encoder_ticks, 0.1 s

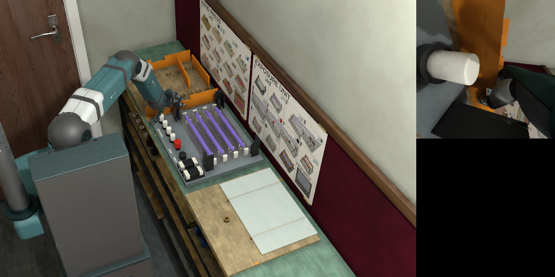R joints 44 82 70 -32 -60, 566 -518 861, 2 -75 -66, 100 0 4, 3, tips 15 38 124, 24 56 126, 6 57 125. Torso joints 811. Base. Camera -1027 53 2225, 67 -29 -68, -40 -92 0
2548,2983,2850,1683,1363,3,15,38,124,24,56,126,6,57,125,811,0,0,2048

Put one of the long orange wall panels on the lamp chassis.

2547,2969,2864,1683,1363,0,17,54,119,22,47,122,6,50,122,811,0,0,2048
